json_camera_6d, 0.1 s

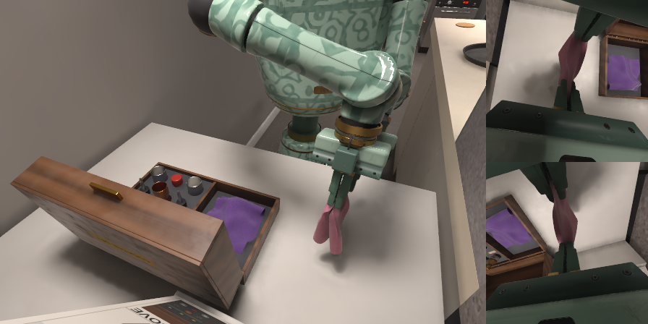R 170 69 503, -8 88 46, 85 30 -43, 2. L 220 47 576, -26 95 19, -85 -32 43, 3. Base. Camera 584, -5 -77 -64
{"right": {"position": [0.170, 0.069, 0.503], "rotation": [0.517, -0.357, 0.778, 0.852, 0.304, -0.426], "gripper": 0.002}, "left": {"position": [0.220, 0.047, 0.576], "rotation": [-0.463, 0.051, -0.885, -0.848, -0.317, 0.425], "gripper": 0.003}, "base": [0.000, 0.000, 0.000]}

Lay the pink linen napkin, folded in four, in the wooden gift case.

{"right": {"position": [0.169, 0.069, 0.502], "rotation": [0.517, -0.358, 0.778, 0.852, 0.303, -0.427], "gripper": 0.000}, "left": {"position": [0.220, 0.048, 0.576], "rotation": [-0.463, 0.052, -0.885, -0.848, -0.316, 0.426], "gripper": 0.004}, "base": [0.003, -0.003, -0.046]}
